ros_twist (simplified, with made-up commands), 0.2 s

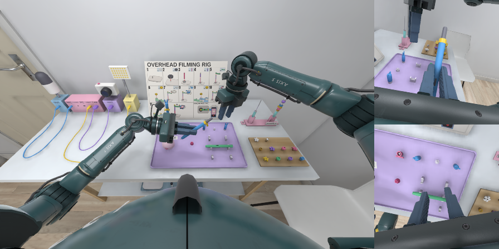R 505 -158 142, 0 7 -100, 42 -90 -6, 30. L 424 -24 138, 1 -98 -19, -100 -1 0, 11. Base. Head 0 46. Camera 110 0 492, 70 0 -72, 0 -100 0

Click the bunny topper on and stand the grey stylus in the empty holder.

right_twist: {linear: {x: 0.073, y: -0.061, z: -0.080}, angular: {x: -0.12, y: -0.10, z: 1.87}}
right_gripper: {position: 0.030}
left_twist: {linear: {x: 0.000, y: 0.000, z: 0.000}, angular: {x: 0.00, y: 0.00, z: 0.00}}
left_gripper: {position: 0.005}
cmd_vel: {linear: {x: 0.000, y: 0.000}, angular: {z: 0.00}}
head: {pan: 0.00, tilt: 0.00}
